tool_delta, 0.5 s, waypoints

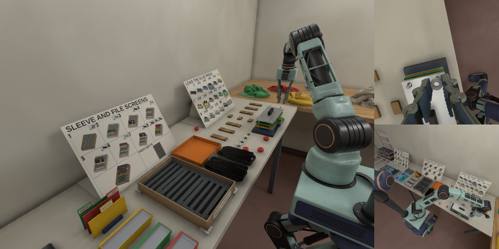R 542 403 1110, 0 100 1, 82 1 -57, 19. Base. Camera 1360, -2 44 90, 100 5 0

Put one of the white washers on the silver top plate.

R500501503500501500495 B500500500
